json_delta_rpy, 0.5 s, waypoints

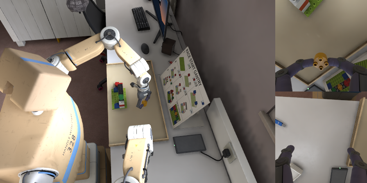R 390 -124 153, 0 0 -100, 0 100 0, 126, tips 0 -74 146, 0 74 147. L 450 236 100, 6 -5 -100, 67 74 0, 26, tips 0 21 129, 0 -22 130. Base. Camera 333 -420 1110, 7 59 -80, 99 -12 -1

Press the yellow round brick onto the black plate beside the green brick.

{"right": {"position": {"x": -0.2, "y": 0.6, "z": 0.2}, "rotation": {"roll": 0.0, "pitch": -0.1, "yaw": 0.0}}, "left": {"position": {"x": -109.4, "y": 99.4, "z": 38.6}, "rotation": {"roll": -0.3, "pitch": 0.8, "yaw": -3.5}, "grip": 0.09, "thumb": {"thumb_x": 0.0, "thumb_y": -15.9, "thumb_z": -8.6}, "index": {"index_x": 0.0, "index_y": 24.7, "index_z": -13.9}}, "base": {"forward": 0.0, "left": -0.1, "turn_left": 0.0}}
